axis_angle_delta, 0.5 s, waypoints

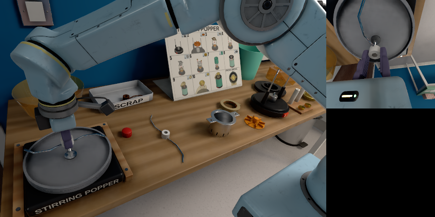R 441 527 104, 0 -1 -100, -100 2 0, 25. Camera 75 541 440, 67 -48 -57, -51 -85 11

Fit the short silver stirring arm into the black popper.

position: 0.0 -0.1 -3.2; gripper: 0.0
